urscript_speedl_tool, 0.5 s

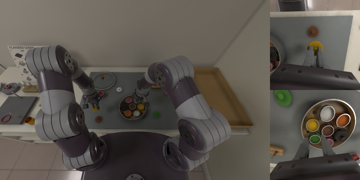R 29 678 384, -8 99 11, -86 -1 -52, 38. L -271 671 330, -4 99 -13, -98 -1 22, 13. Base. Head 0 55. Camera 791, 0 82 57, 100 0 0

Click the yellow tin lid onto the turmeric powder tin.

speedl(in_tool([0.086, -0.211, -0.014, 0.00, 0.08, -0.07]), a=5) # right
rq_move(153) # right
speedl(in_tool([-0.077, -0.220, -0.012, -0.04, 0.00, 0.22]), a=5) # left
rq_move(255) # left
set_base([0.000, 0.000, 0.000])
set_head([0.00, 0.00])
